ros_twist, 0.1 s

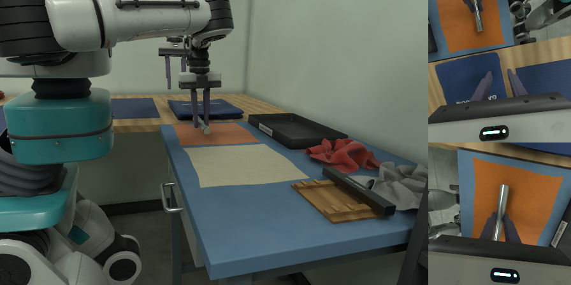R 408 157 857, 5 0 -100, 100 -5 5, 23. L 374 407 950, -1 -20 -98, -100 8 0, 45. Base. Camera 163 -715 1087, 30 90 -31, 95 -31 3

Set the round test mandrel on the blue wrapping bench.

right_twist: {linear: {x: 0.004, y: 0.013, z: -0.036}, angular: {x: 0.00, y: 0.00, z: 0.00}}
right_gripper: {position: 0.000}
left_twist: {linear: {x: -0.009, y: -0.020, z: -0.012}, angular: {x: 0.02, y: 0.01, z: 0.04}}
left_gripper: {position: 0.045}
cmd_vel: {linear: {x: 0.000, y: 0.000}, angular: {z: 0.00}}
